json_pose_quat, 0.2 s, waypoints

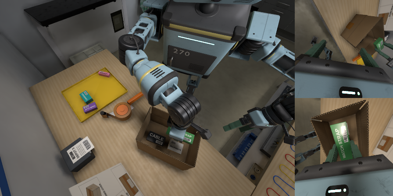R 552 52 241, 0 13 -99, 100 -5 -1, 39. L 448 269 245, 22 -41 -88, 42 -78 47, 108. Base. Camera 746 -13 782, -49 -18 -85, -36 93 0
{"right": {"position": [0.552, 0.052, 0.241], "rotation": [0.049, -0.722, -0.688, -0.047], "gripper": 0.039}, "left": {"position": [0.448, 0.269, 0.245], "rotation": [0.235, 0.941, 0.237, 0.059], "gripper": 0.108}, "base": [0.000, 0.000, 0.000]}

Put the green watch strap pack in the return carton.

{"right": {"position": [0.553, 0.071, 0.233], "rotation": [0.048, -0.723, -0.687, -0.050], "gripper": 0.034}, "left": {"position": [0.448, 0.269, 0.244], "rotation": [0.236, 0.941, 0.235, 0.059]}}
